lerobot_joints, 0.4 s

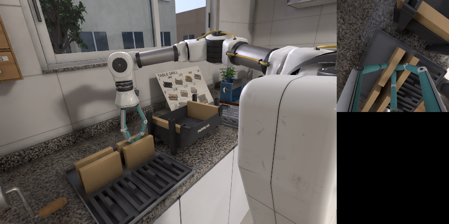R joints 105 16 -101 79 -77 85 53, 547 48 86, 0 0 -100, -99 -14 0, 14, tips 0 -20 199, 7 7 196, -7 7 197. Torso joints 340. Base. Camera -32 274 421, 77 -54 -35, -59 -80 -7
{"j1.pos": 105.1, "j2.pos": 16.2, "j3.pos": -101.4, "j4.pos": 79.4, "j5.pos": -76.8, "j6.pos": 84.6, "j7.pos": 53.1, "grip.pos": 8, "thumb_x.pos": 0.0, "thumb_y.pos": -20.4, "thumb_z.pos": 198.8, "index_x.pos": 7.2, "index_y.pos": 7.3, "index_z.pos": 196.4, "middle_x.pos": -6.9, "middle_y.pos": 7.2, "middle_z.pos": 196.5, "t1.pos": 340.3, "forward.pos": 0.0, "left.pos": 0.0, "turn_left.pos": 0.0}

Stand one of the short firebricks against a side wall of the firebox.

{"j1.pos": 105.8, "j2.pos": 16.3, "j3.pos": -101.0, "j4.pos": 79.3, "j5.pos": -76.2, "j6.pos": 85.4, "j7.pos": 52.9, "grip.pos": 0, "thumb_x.pos": 0.0, "thumb_y.pos": -4.9, "thumb_z.pos": 194.3, "index_x.pos": 8.8, "index_y.pos": -4.4, "index_z.pos": 194.9, "middle_x.pos": -8.1, "middle_y.pos": -5.5, "middle_z.pos": 194.6, "t1.pos": 340.2, "forward.pos": 0.0, "left.pos": 0.1, "turn_left.pos": 0.0}
